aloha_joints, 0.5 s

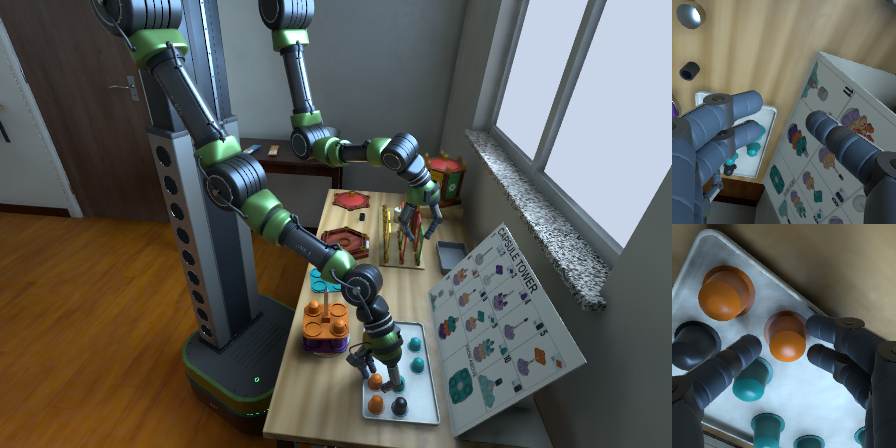R joints -3 25 46 -25 -36 -142, 651 -217 30, 0 0 -100, -94 33 0, 31, tips 0 -25 146, 12 23 147, -12 24 147. L joints -13 9 97 -25 -73 -125, 592 126 203, 13 -17 -98, 79 61 0, 30, tips 0 24 146, 12 -23 146, -12 -23 147. Torso joints 724. Base. Camera 809 -675 722, -44 73 -53, 85 53 3
[-0.231, 0.160, 1.697, -0.428, -1.266, -2.175, 0.24, 0.000, 0.024, 0.146, 0.012, -0.023, 0.146, -0.012, -0.023, 0.147, -0.054, 0.431, 0.811, -0.431, -0.626, -2.478, 0.24, 0.000, -0.025, 0.146, 0.012, 0.023, 0.147, -0.012, 0.024, 0.147, 0.724, 0.000, 0.000, 0.000]

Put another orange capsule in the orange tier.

[-0.231, 0.160, 1.697, -0.428, -1.266, -2.175, 0.24, 0.000, 0.024, 0.146, 0.012, -0.023, 0.146, -0.012, -0.023, 0.147, -0.054, 0.431, 0.812, -0.431, -0.627, -2.479, 0.10, 0.000, -0.016, 0.146, 0.012, 0.014, 0.147, -0.012, 0.015, 0.147, 0.724, 0.000, 0.000, 0.000]
